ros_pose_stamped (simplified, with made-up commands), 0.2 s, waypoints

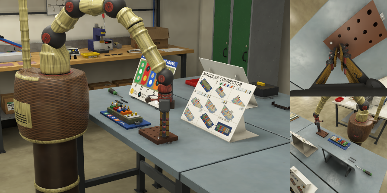R 218 -628 43, 0 0 -100, 78 63 1, 8. Base. Camera -1179 -1857 725, 69 67 -26, 70 -72 0
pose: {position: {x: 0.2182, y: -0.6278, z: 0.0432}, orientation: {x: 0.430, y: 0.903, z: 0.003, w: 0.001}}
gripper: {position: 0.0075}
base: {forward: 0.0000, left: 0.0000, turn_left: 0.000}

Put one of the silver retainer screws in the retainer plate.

pose: {position: {x: 0.2182, y: -0.6278, z: 0.0632}, orientation: {x: 0.435, y: 0.900, z: 0.000, w: -0.004}}
gripper: {position: 0.0000}
base: {forward: 0.0000, left: -0.0002, turn_left: 0.000}
